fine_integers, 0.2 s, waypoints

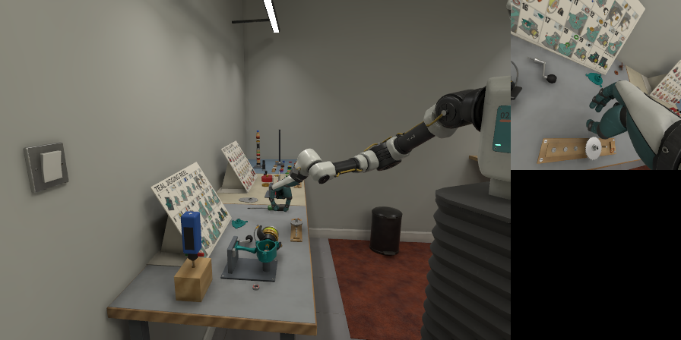R 411 -563 909, 2 -1 -100, 67 -74 2, 22, tips 15 28 124, 24 65 126, 7 65 125, -10 40 66, -21 39 60. Base. Camera 844 449 1300, -30 -93 -21, -95 32 -2
41124,-56336,90882,29118,11284,171,2182,1481,2831,12438,2364,6495,12566,653,6529,12534,-996,3998,6643,-2143,3873,5980,0,0,0

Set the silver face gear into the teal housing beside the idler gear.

41167,-56430,90801,29126,11276,186,2189,1484,2828,12482,2366,6488,12567,651,6584,12535,-1005,3942,6631,-2121,3864,5973,2847,4051,-1038
